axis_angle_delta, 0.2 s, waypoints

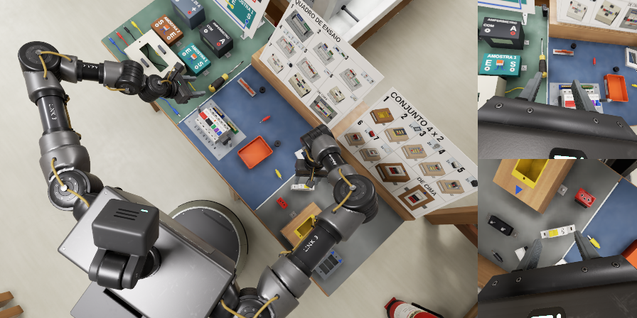R 506 -245 964, -29 -17 -94, -52 85 0, 64. L 564 286 1059, 64 -30 -71, -43 -90 0, 58. Base. Camera 218 -131 2184, 17 12 -98, 55 -83 0

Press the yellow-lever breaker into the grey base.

right position: -0.4 -0.3 -1.7; rotation: -0.63 -0.30 -0.72 0.7
left position: 0.0 0.0 0.0
